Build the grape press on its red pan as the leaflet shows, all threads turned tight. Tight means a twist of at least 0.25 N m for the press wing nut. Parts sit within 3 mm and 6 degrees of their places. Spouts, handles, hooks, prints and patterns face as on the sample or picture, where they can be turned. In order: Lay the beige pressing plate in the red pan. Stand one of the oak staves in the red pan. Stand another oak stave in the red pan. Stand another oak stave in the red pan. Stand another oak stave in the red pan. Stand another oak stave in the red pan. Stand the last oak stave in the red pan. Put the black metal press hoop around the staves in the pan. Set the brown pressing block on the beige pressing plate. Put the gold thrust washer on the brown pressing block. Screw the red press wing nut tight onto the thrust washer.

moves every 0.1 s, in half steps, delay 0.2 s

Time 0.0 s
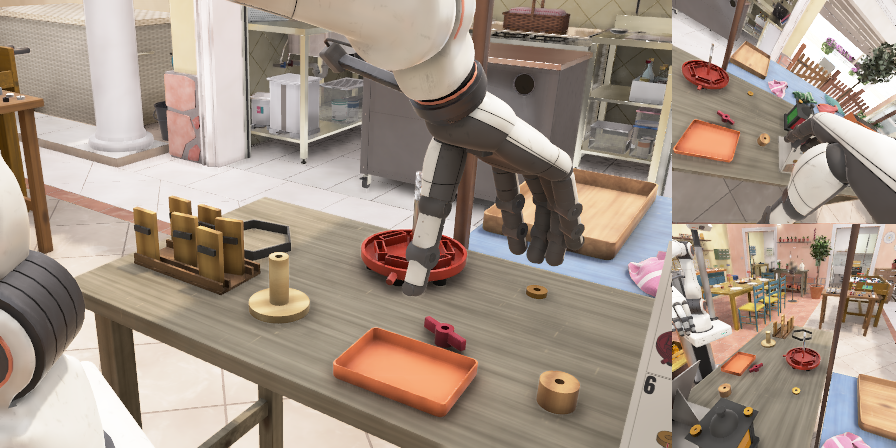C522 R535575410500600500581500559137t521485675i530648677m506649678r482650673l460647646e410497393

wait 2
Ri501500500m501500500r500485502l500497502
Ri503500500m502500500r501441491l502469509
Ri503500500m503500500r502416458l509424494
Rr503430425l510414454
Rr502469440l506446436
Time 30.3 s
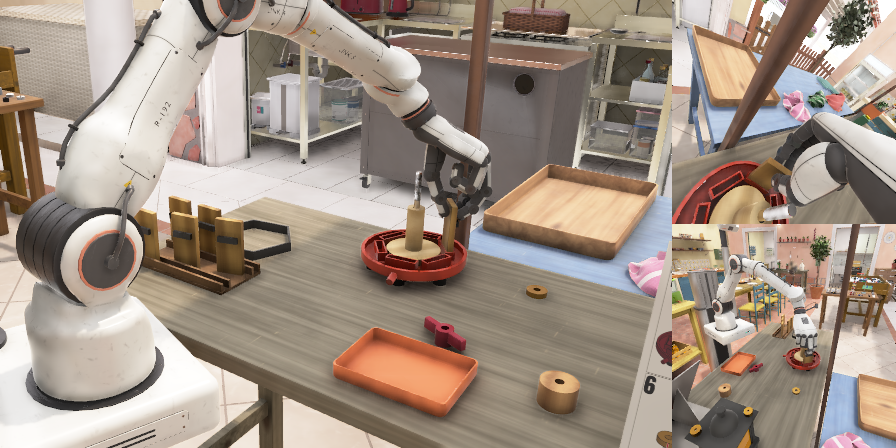C522 R558615556501600500600499506009t522550676i533580678m509580678r486561579l469560572e459515478

Rt500498500i500503500m500503500
hold
Ri500503500m500503500r500499502l500499502
Ri500503500m500503500r500497509l501497508
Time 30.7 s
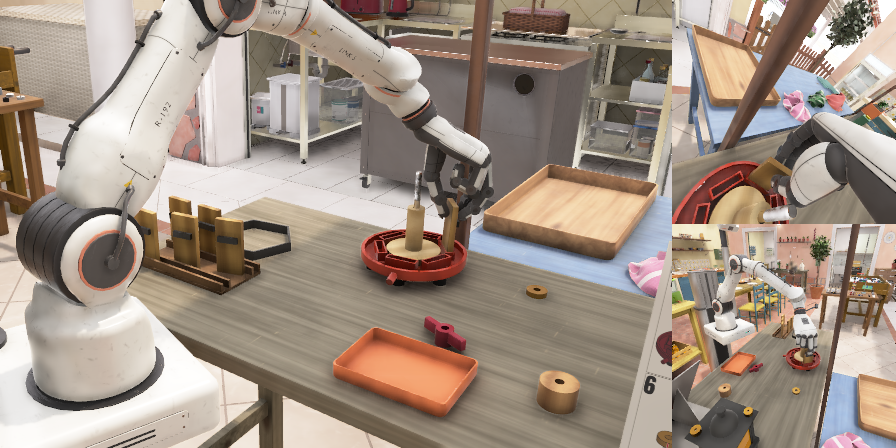C522 R558615556501600500600499506014t522548676i534583678m509583678r486561579l469560572e459515478

R500496498r500498507l501498506
R500486498l501498508
R498470498r500498505l501499506
R498446498l501498504
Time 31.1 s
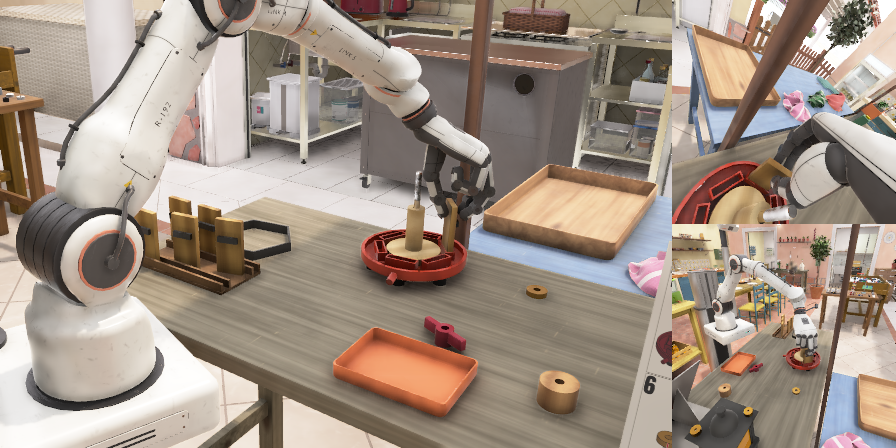C522 R558615556501600500600499506018t522547676i534586678m509586678r486558586l469557578e459515478

R496426497500502500500r500498504l500500502
R489410496500506502500r500500503l500500501
R474402495500512502500t499496500i500503500m500503500
R450412493500524500500i500504500m500504500r500501502
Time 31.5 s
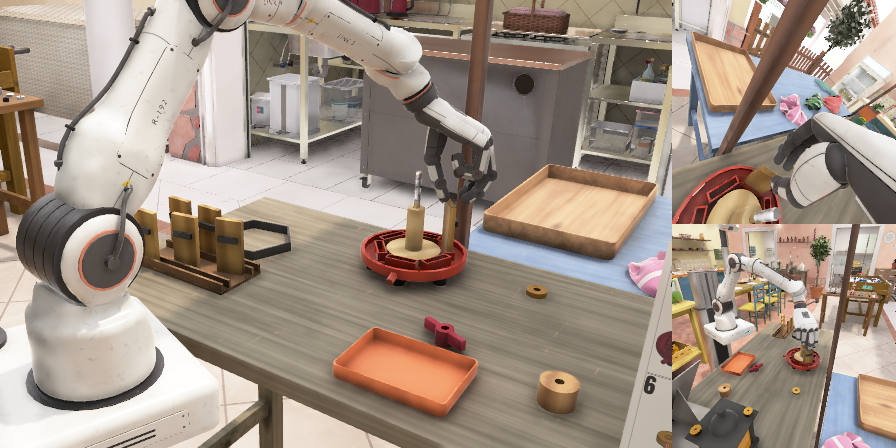C522 R558605556501600500600499505018t522547676i534586678m509586678r486556591l470555584e457513476

R426430491500536500500
R406462489500548502500
R397490488498552502500
R395512487498554502500
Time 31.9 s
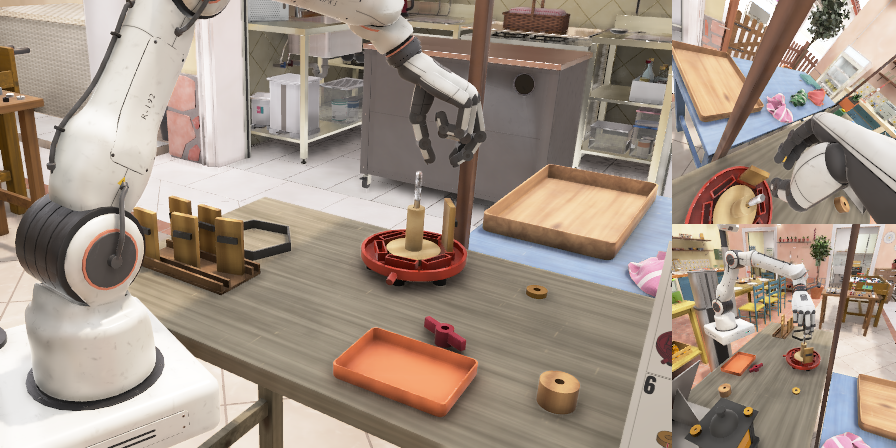C522 R548587555501600501599499488026t521543676i534590678m509590678r486557594l469556584e450508473

R393522485497554504500
R393526485497554504500
R395524485497554504500
R393526485497554504500
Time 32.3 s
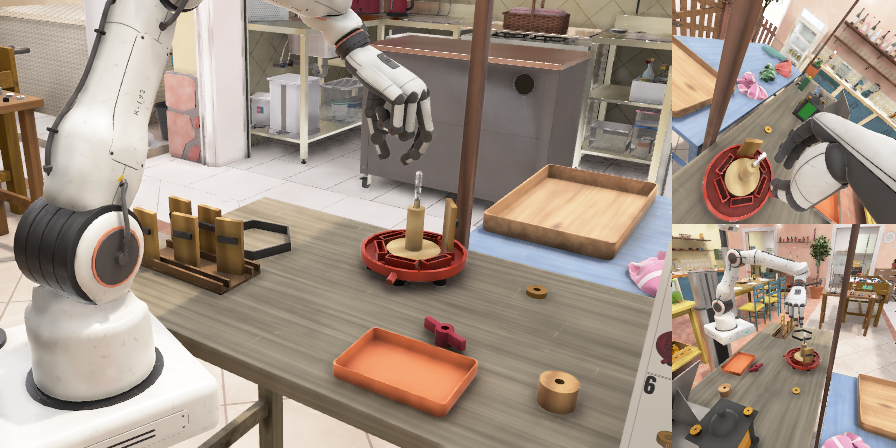C522 R525587553502600501587499450026t521543676i534590678m509590678r486557594l469556584e443507475

R393526485497554506500
R393526485497554506500
R395524485497554504500
R393526485497554504500
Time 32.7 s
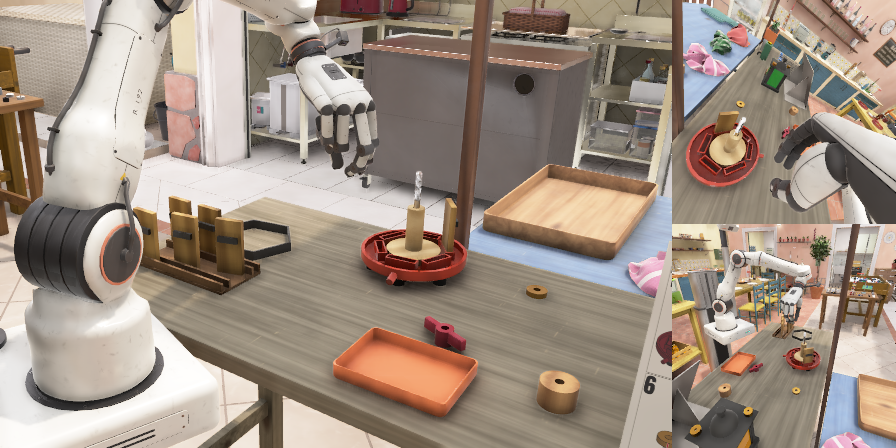C522 R502592550502600501560500420026t521543676i534590678m509590678r486557594l469556584e440509479

R395526485499554504500
R395526483499554504500
R395526483499554504500
R399528484499552504500
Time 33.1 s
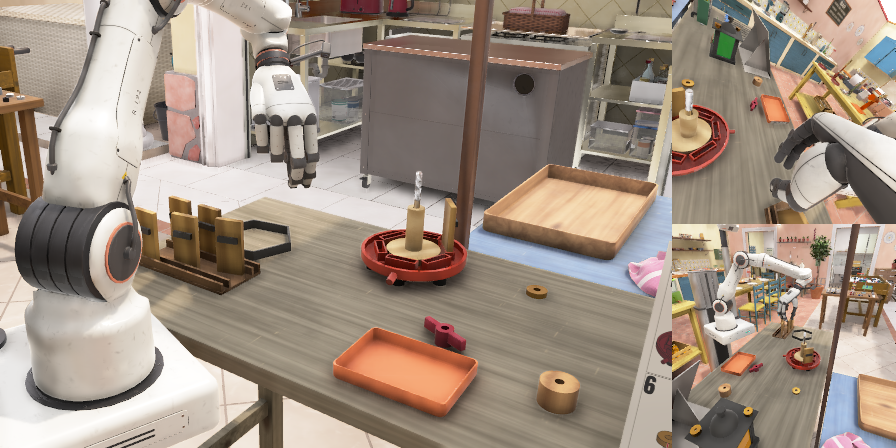C522 R480598548502600501524500403026t521543676i534590678m509590678r486557594l469556584e437510483

R405528485499548504500
R421532486499540504500
R441532489499530504500
R465530492501518504500
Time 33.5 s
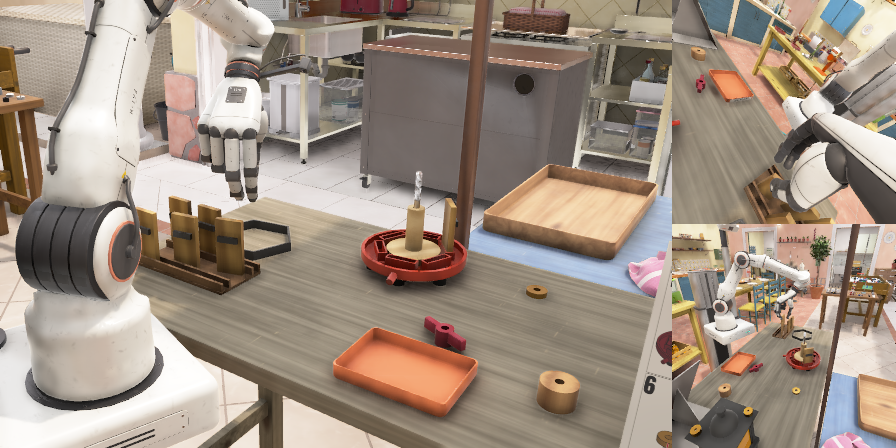C522 R458604546501600500485500401026t521543676i534590678m509590678r486557594l469556584e434510483

R485526495501508504500
R497514495
R501506496
hold
